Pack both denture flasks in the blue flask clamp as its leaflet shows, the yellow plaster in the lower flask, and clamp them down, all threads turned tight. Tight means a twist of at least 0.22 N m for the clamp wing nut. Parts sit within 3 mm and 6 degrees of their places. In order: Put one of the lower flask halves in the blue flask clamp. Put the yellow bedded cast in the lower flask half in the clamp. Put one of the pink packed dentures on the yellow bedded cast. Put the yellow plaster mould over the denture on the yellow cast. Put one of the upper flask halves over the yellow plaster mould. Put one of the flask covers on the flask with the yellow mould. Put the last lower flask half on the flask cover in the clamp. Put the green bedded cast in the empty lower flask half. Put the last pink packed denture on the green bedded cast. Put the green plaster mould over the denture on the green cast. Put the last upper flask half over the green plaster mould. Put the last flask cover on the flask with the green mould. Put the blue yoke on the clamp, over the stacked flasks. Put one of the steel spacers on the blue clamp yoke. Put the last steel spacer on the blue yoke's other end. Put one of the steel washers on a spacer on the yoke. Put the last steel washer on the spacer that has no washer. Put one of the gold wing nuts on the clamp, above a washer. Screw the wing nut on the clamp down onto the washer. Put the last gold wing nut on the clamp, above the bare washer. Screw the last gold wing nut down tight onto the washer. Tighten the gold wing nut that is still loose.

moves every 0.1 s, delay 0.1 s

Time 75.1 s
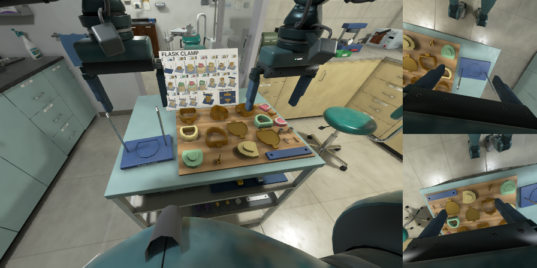C543 R546549327500600500401500485110e600485276 L464544320500600500401500483110e402501280 E490543

hold
R500497500 L500497500
R500490500e500491500 L500490500e500491500
R500482500e500482500 L500482500e500482500
R500476500e500477500 L500476500e500477500
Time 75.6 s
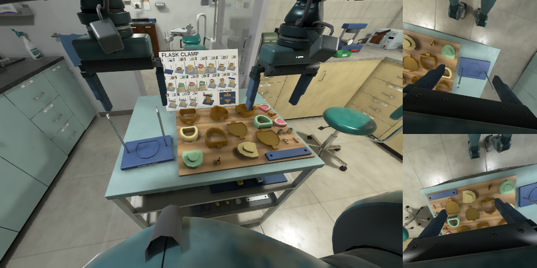C543 R546548327500600500401500485110e600485276 L464543320500600500401500483110e402501280 E490543

R500475500e500477499 L500475500e501477500
R500476500e500478499 L500477500e500478500
R500482500e500479501 L500482500e499480500
R500491500e501485501 L500490500e499486500
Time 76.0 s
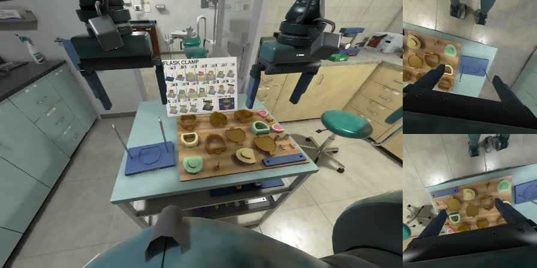C543 R546547327500600500401500485110e599486276 L464543320499600500401500483110e402502280 E490543

R500498500
hold
L500500500
hold
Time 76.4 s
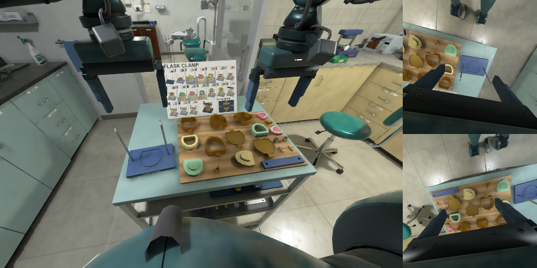C543 R546549327500600500401500485110e600485276 L464544320500600500401500483110e402501280 E490543

hold
B500498499
B500495496
B501489493
B501484489
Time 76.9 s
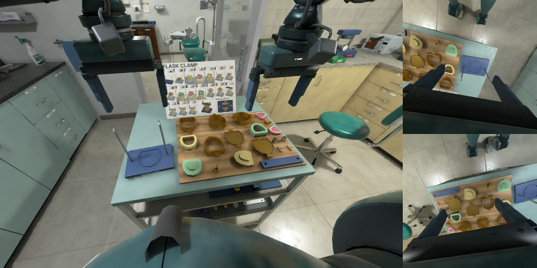C543 R546549327501600500401501485110e600485276 L464544320500600500401500483110e403501281 E490543

B501479486
B501475483
B501471480
B501469478
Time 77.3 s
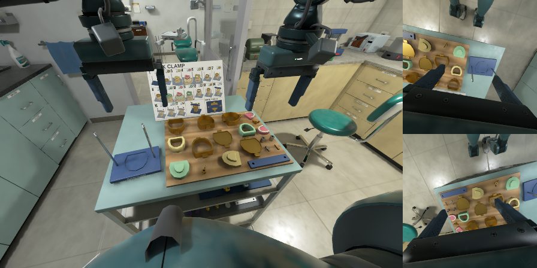C543 R546549327501600500401501485110e600485276 L464544320500600500401500483110e402501280 E490543

B501466476
B501464475
B501462474
B502462474
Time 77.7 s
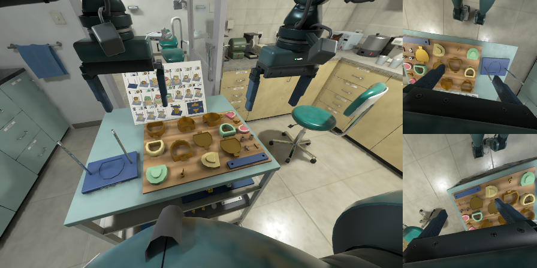C543 R546549327500600500401501485110e597485276 L464544320500600500401500483110e400501279 E490543

B502463474
B501464475
B501465476
B501468477
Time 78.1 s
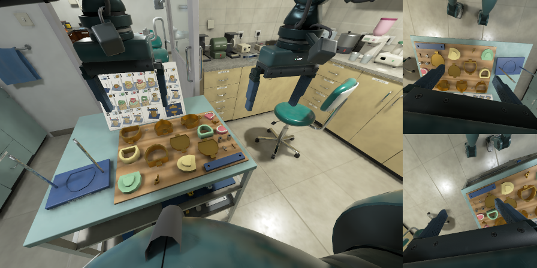C543 R546549327500600500401500485110e600485276 L464544320499600500401500483110e402501281 E490543

B501471479
B501474482
B501478486
B501483489
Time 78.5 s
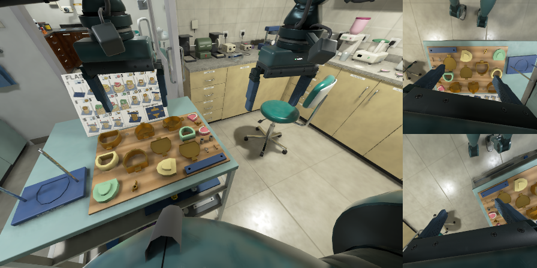C543 R546549327500600500401500485110e599485276 L464544320499600500401499483110e402501280 E490543

B501488491
B500494495
B500497498
B502496497
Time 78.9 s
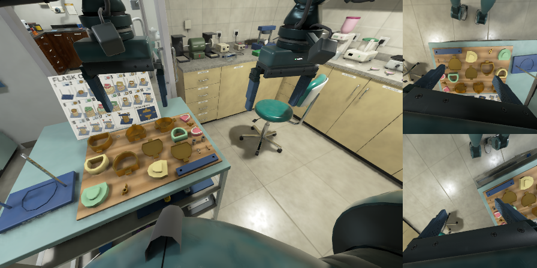C543 R546549327500600500401500485110e600485276 L464544320499600500401499483110e402501280 E490543

B506491492
B510484488
B513478484
B516473480
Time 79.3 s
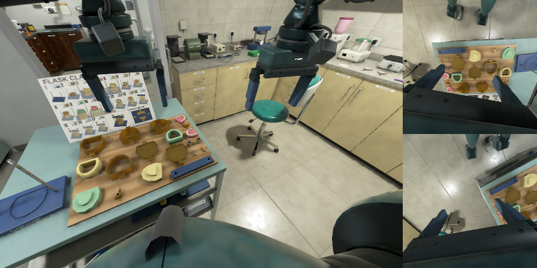C543 R546549327501600500401501485110e600485276 L464544320500600500401500483110e402501280 E490543

B518470476
B519467474
B520465473
B521463472
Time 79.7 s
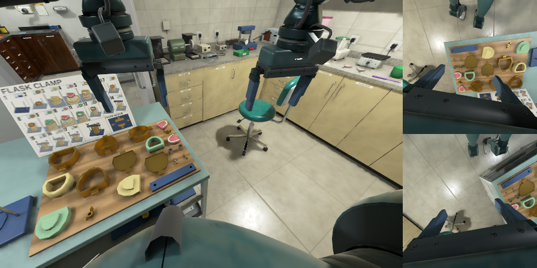C543 R546549327501600500401501485110e600485276 L464544320500600500401500483110e402501280 E490543

B522462471
B522463471
B521465473
B519468475
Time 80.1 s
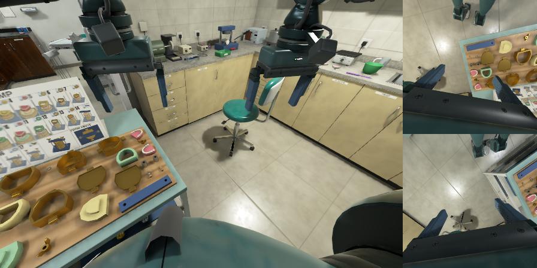C543 R546549327500600500401500485110e599485276 L464544320499600500401499483110e402501280 E490543

B517471477
B515474480
B512479484
B509485488
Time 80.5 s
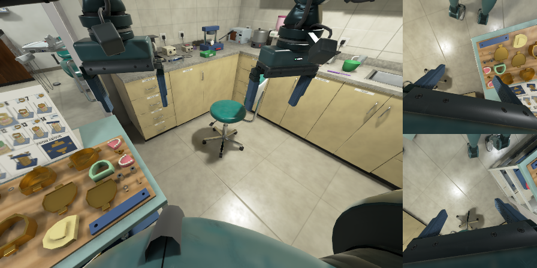C543 R546549327500600500401500485110e599485276 L464544320499600500401499483110e402501280 E490543

B506491492
hold
hold
hold
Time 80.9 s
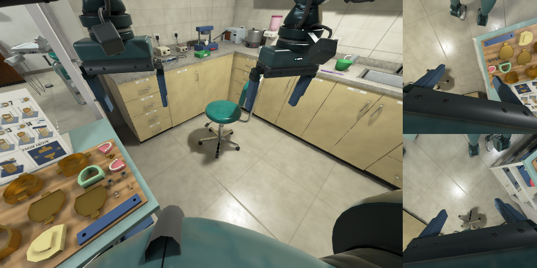C543 R546549327500600500401500485110e600485276 L464544320499600500401499483110e402501280 E490543

hold
hold
hold
hold
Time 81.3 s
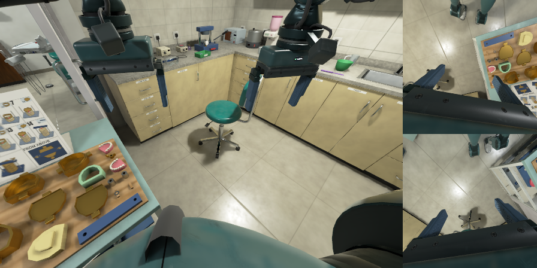C543 R546549327500600500401501485110e600485276 L464544320500600500401500483110e402501280 E490543

hold
E507500
E528499
E560497
E594495
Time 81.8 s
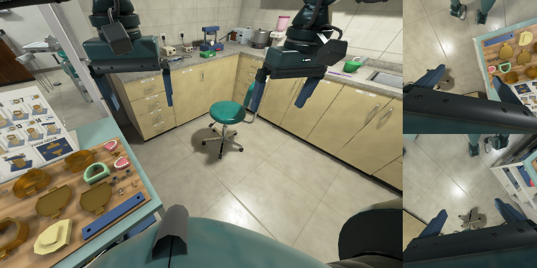C543 R555549322500600500400501494110e604485266 L473544323500600500400500493110e407501289 E495543

E622494
E639494
E643494
E633494
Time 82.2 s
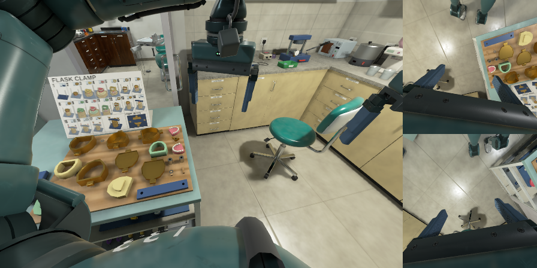C542 R595550279500600500412501547110e607486206 L526545323500600501411500546110e452502328 E526542

E611495
E578496
hold
hold
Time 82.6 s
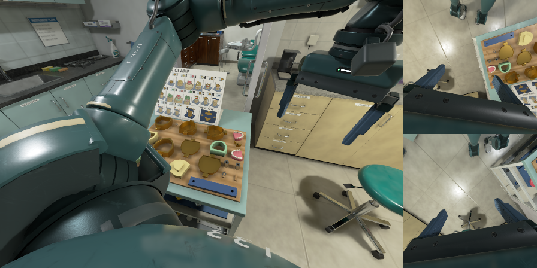C541 R607550238500600500437500578110e590486165 L560545305500600501436500577110e494502338 E549541

hold
hold
hold
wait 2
L496503506500498500500
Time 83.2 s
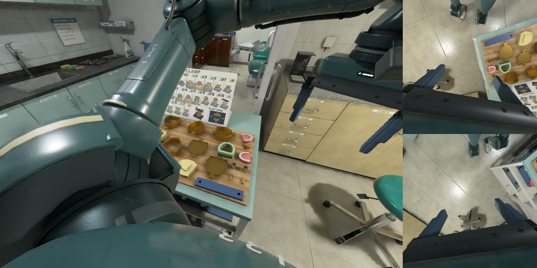C541 R607550236500600500439500579110e588486163 L562545303500600501437500578110e496502338 E550540

L490507515500495500500
L481514528500491500500
L474519538500487500500
L470522544500485500500e459516518
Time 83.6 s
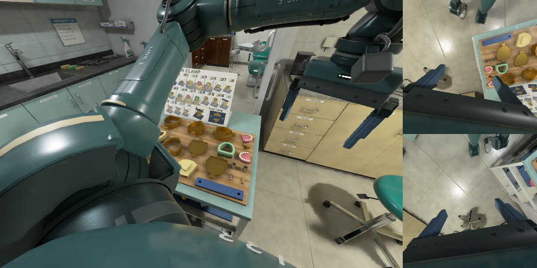C541 R607550236500600500439500579110e588486163 L556549312500600501430500572110e487507344 E550540

L469523545500485500500e457516515
L469523546500485500500
L468523546500485500500
L468523547500484501500
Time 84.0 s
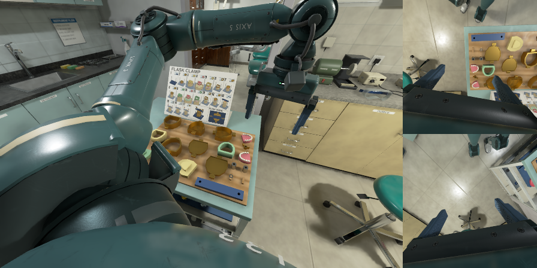C541 R607550236500600500439500579110e588486163 L543559331501600500416500554110e469515350 E550540

L469523546500484501500
L469523546500484500500e465518501
L468523547500485500500e467517499
L468522547501485500500e470515497
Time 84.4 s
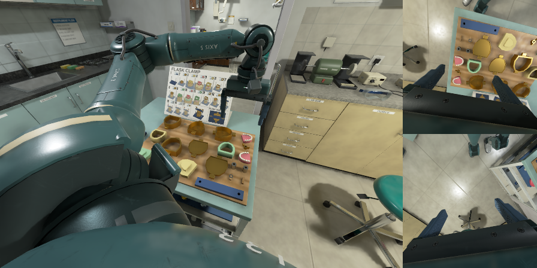C541 R607550236500600500439500579110e588486163 L530569351500600500406500533110e454523352 E550540

L469523546501485500500
L469523546500484500500
L468523546500484500500
L468523547501484500500
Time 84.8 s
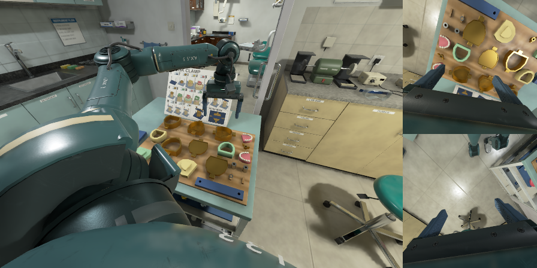C541 R607550236500600500439500579110e588486163 L517579371500600499401500511110e444530350 E550540

L469523546501485500500
L470525545500485501500
L471528544500486500500e501503501
L475536539501488500500e502505501
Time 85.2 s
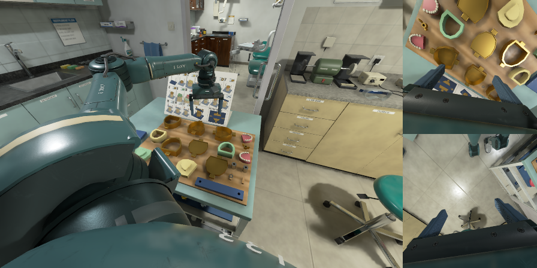C541 R607550236500600500439500579110e588486163 L504589391500600499401500488110e442533350 E550540

L480543531501490500500e506509503
L488545518500493500500e509509504
L495540509
L499527503501499500500
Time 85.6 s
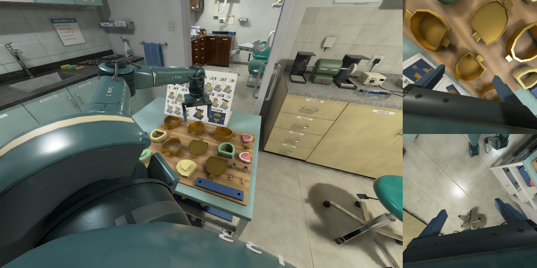C541 R607550236500600500439501579110e588486163 L497607402500600499403500475110e445537351 E550540

L500515500
L501505500
hold
hold
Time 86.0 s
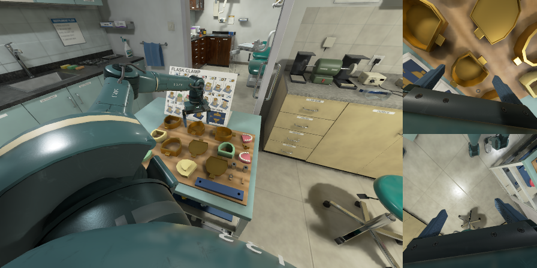C541 R607550236500600500439500579110e588486163 L496613403500600500403500475110e446538352 E550540

hold
hold
L499504501
L497508502
L497514502500499500500
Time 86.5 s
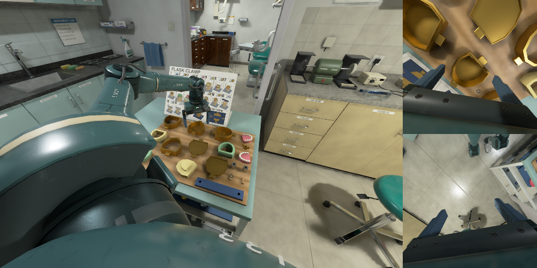C541 R607550236500600500439500579110e588486163 L496614403500600500403500475110e446538352 E550540

L498517501
L499519500
L500519500
L500514500
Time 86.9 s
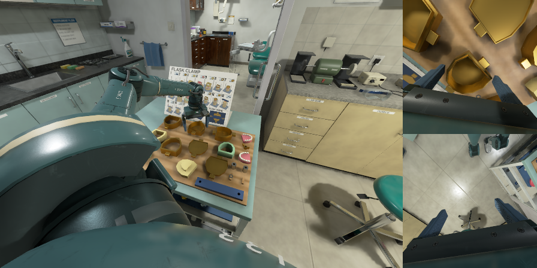C541 R607550236500600500439501579110e588486163 L495622404500600500403500474110e448541352 E550540

L500508500
hold
hold
hold
L500500500500500500480
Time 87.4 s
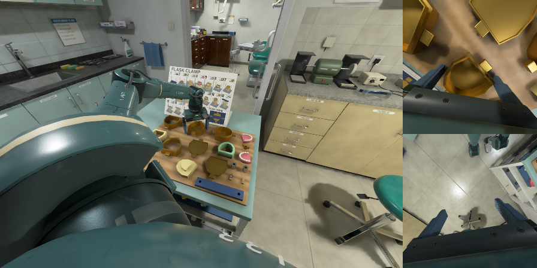C541 R607550236500600500439500579110e588486163 L495624404500600500403500474110e448541352 E550540

hold
hold
hold
hold
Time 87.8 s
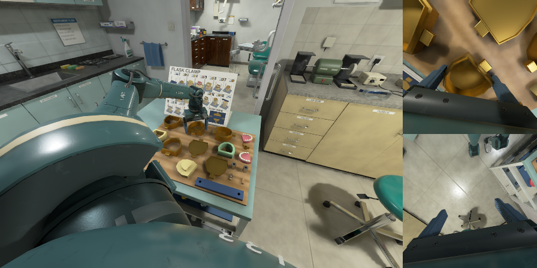C541 R607550236500600500439500579110e588486163 L495624404500600500403500474101e448541352 E550540

hold
L500494500
L499485500
L497469501500496500500
L492458499500490500500
L481455498501481500500
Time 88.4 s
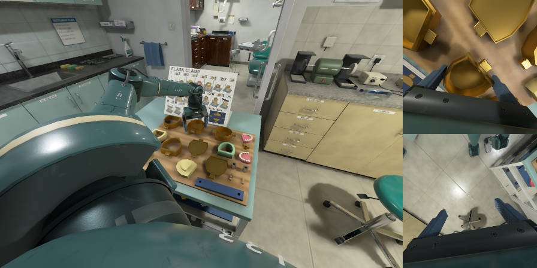C541 R607550236500600500439501579110e588486163 L494617403500600499405500470101e444539351 E550540

L470459497501472500500
L465464497500467500500
L464468497500465500500
L464468497500465500500
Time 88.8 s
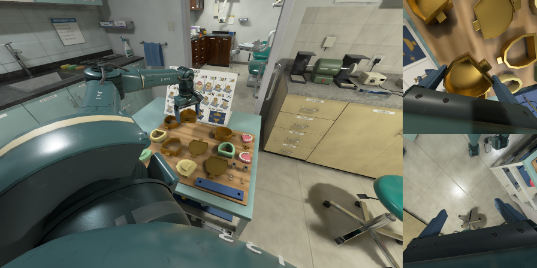C541 R607550236500600500439501579110e589486163 L482601403500600500424500434101e431538345 E550540

L464468496500465500500
L464468496500465500500
L464469496500465500500
L464469496501465500500
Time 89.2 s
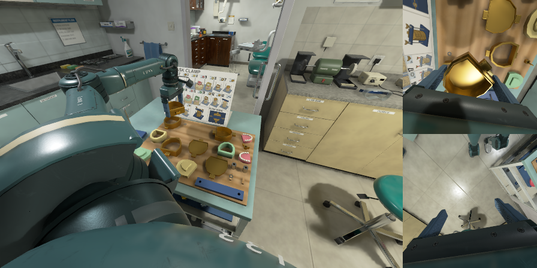C541 R607550236500600500439501579110e588486163 L466589401500600499467500405101e422541340 E550540

L464469496501465500500
L464471497500465500500
L463474497500464500500e493507493
L463478496500464501500e493508492
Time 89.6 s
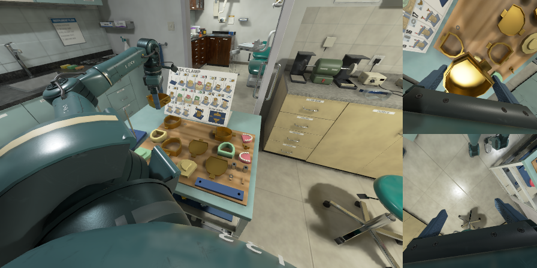C541 R607550236500600500439501579110e588486163 L452578400500600500512500401101e418542336 E550540

L462482496500464501500e494508493
L462487496500463500500
L462491496500463500500
L462493496500463501500e492501491
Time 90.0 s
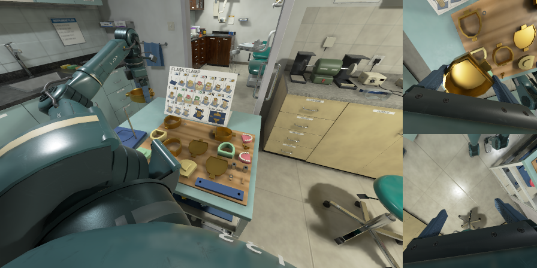C541 R607550236500600500439501579110e588486163 L434571399501600500567500426101e413546332 E550540

L462494496500463501500e491497490
L462495496500463501500e492496491
L462496496500464500500e493496492
L463497496500464500500e494496492
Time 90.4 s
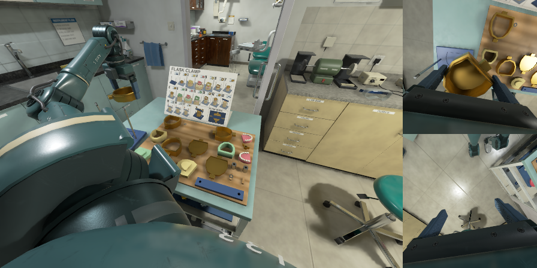C541 R607550236500600500439501579110e588486163 L420570398500600500594500466101e411545330 E550540

L463501496500464501500e492491491
L468514497500469501500e490491487
L475528497500475500500e489493485
L485537498500485500500
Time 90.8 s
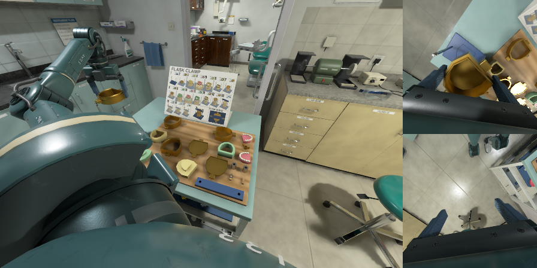C541 R607550236500600500439501579110e588486163 L403574397500600500598500521101e406542324 E550540

L493540498500494500500
L499536499
L501528499500500500500
L501517499
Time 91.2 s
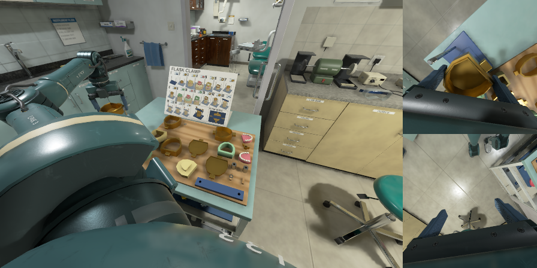C541 R607550236500600500439501579110e589486163 L400592396500600500595500530101e404543321 E550540

L500507499
L500501499
hold
hold
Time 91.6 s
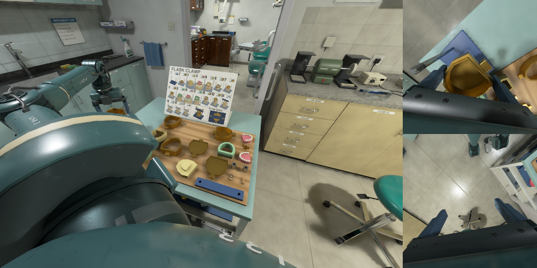C541 R607550236500600500439501579110e588486163 L400596396500600500595500530101e404544321 E550540

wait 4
L501496499
hold
hold
hold
L501499498
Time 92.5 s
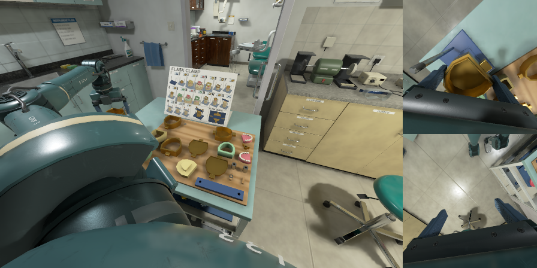C541 R607550236500600500439501579110e588486163 L400596396500600500595500530101e404544321 E550540

L502502497499499501500
L502512497
L502521498e500506499
L500528499
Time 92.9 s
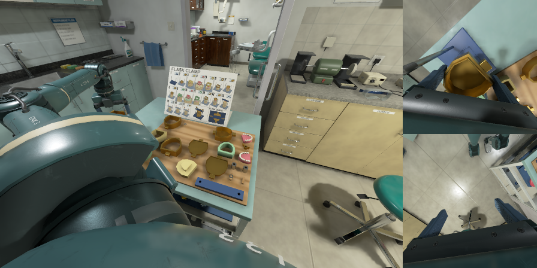C541 R607550236500600500439501579110e588486163 L401600395499600500595501531101e403544320 E550540

L500528499
L500527499
L501524499
L500516500
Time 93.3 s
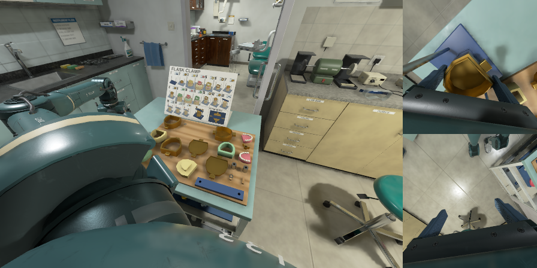C541 R607550236500600500439501579110e588486163 L401614395499600500595501531101e404546321 E550540

L500507500
L501501500
L501498499
hold
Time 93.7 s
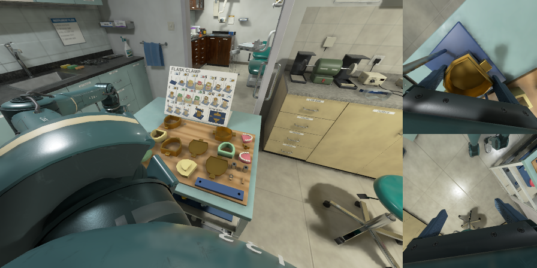C541 R607550236500600500439501579110e588486163 L401617395499600500595501531101e404546322 E550540

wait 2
L500498500
L500500500
L500502500
L500502500
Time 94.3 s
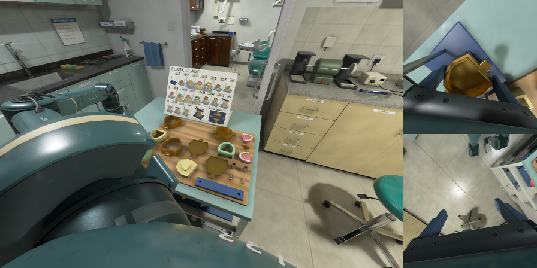C541 R607550236500600500439501579110e588486163 L401618395499600500595501531101e405547322 E550540

L500503500
L500503500500499500500e501505500
L500503500e501505501
L500502500
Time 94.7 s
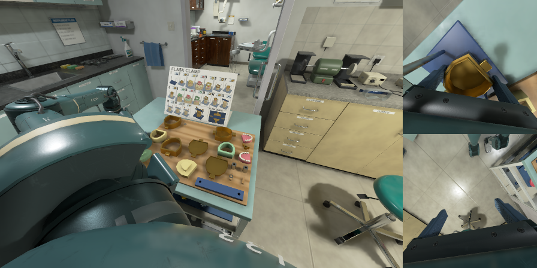C541 R607550236500600500439501579110e589486163 L400621395499600500595501532101e405548322 E550540

L501501499
L501500499
L500500499
hold
